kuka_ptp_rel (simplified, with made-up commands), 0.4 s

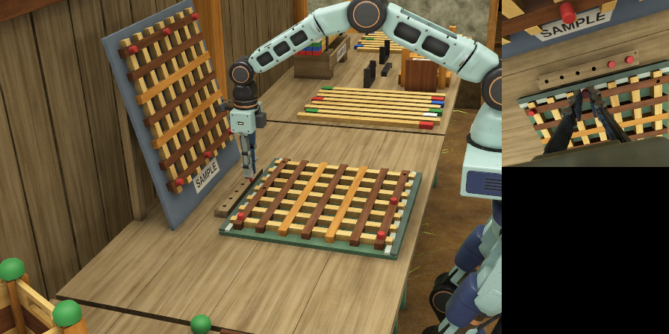R joints -4 57 2 65 -2 58 6, 665 58 93, 0 0 -100, 1 -100 0, 16. Torso joints 384. Base. Camera 27 1605 873, 34 -84 -42, -93 -35 -6

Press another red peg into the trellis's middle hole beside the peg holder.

PTP_REL {A1 0.70, A2 -3.47, A3 -0.06, A4 9.65, A5 -0.01, A6 -6.16, A7 -0.46}
GRIP(8.4)
